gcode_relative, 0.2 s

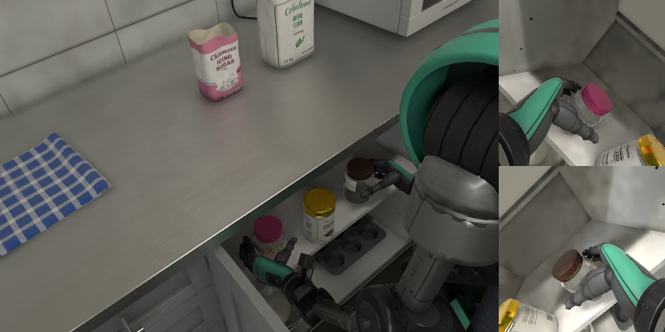R 441 -115 69, 62 74 -26, 76 -65 -1, 96, tips 15 -12 123, 21 106 124, 4 106 125, -13 107 122, -28 104 102. L 449 205 69, 72 -64 -25, -66 -75 -1, 96, tips 15 12 123, 21 -106 124, 4 -106 125, -13 -107 122, -28 -104 102. Camera -90 577 944, 61 -39 -68, -61 -78 -10

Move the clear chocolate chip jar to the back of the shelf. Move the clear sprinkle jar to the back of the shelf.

T1 G91 G1 X-0.1 Y0.8 Z-0.2
T2 G91 G1 X0.7 Y-1.1 Z0.0 A-0.1 B0.3 C-0.5 S96.0
